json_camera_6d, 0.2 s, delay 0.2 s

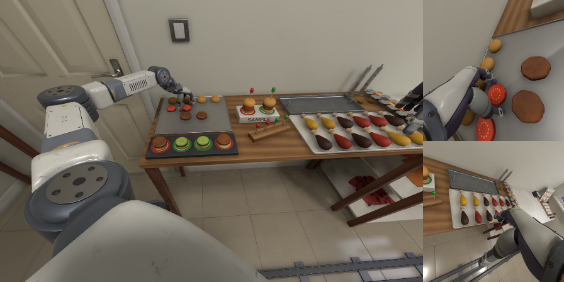R 461 -59 342, 0 68 73, 61 -58 54, 96, tips 15 -12 123, 21 106 124, 4 106 125, -13 107 122, -28 104 102. L -139 -190 795, 0 68 73, -66 55 -51, 62, tips 15 -7 125, 24 -84 125, 6 -84 125, -10 -40 66, -21 -39 59. Base. Head 38 47. Camera 474, 0 -68 -73
{"right": {"position": [0.461, -0.059, 0.342], "rotation": [-0.791, -0.447, 0.417, 0.611, -0.579, 0.540], "gripper": 0.096, "thumb": [0.015, -0.012, 0.123], "index": [0.021, 0.106, 0.124], "middle": [0.004, 0.106, 0.125], "ring": [-0.013, 0.107, 0.122], "little": [-0.028, 0.104, 0.102]}, "left": {"position": [-0.139, -0.190, 0.795], "rotation": [0.751, 0.484, -0.449, -0.660, 0.549, -0.513], "gripper": 0.062, "thumb": [0.015, -0.007, 0.125], "index": [0.024, -0.084, 0.125], "middle": [0.006, -0.084, 0.125], "ring": [-0.010, -0.040, 0.066], "little": [-0.021, -0.039, 0.059]}, "base": [0.000, 0.000, 0.000], "head": [0.658, 0.819]}

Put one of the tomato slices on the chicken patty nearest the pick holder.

{"right": {"position": [0.460, -0.059, 0.342], "rotation": [-0.791, -0.447, 0.417, 0.611, -0.579, 0.540], "gripper": 0.096, "thumb": [0.015, -0.012, 0.123], "index": [0.021, 0.106, 0.124], "middle": [0.004, 0.106, 0.125], "ring": [-0.013, 0.107, 0.122], "little": [-0.028, 0.104, 0.102]}, "left": {"position": [-0.139, -0.187, 0.798], "rotation": [0.751, 0.484, -0.449, -0.660, 0.550, -0.512], "gripper": 0.052, "thumb": [0.015, -0.011, 0.125], "index": [0.024, -0.076, 0.125], "middle": [0.006, -0.077, 0.125], "ring": [-0.010, -0.040, 0.065], "little": [-0.021, -0.039, 0.059]}, "base": [0.000, 0.000, 0.000], "head": [0.658, 0.819]}
